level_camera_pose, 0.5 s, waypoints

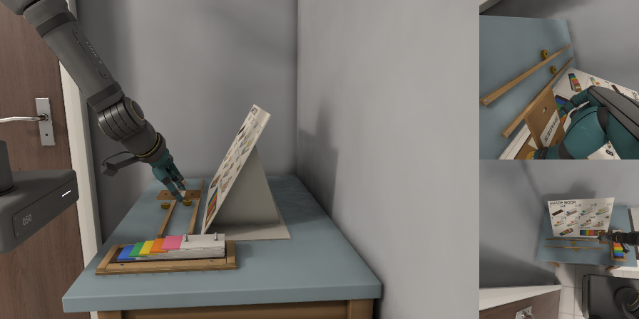R -132 221 740, 49 87 2, -3 0 100, 34, tips 13 7 105, 13 69 105, 6 37 53. Base. Camera 1101, -1 20 98, 100 3 0
R467555435549587502497500600034t500500500i500500500m500500500 B500500500

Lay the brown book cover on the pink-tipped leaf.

R480554410552586502496501600019t501524497i502477496m500500501
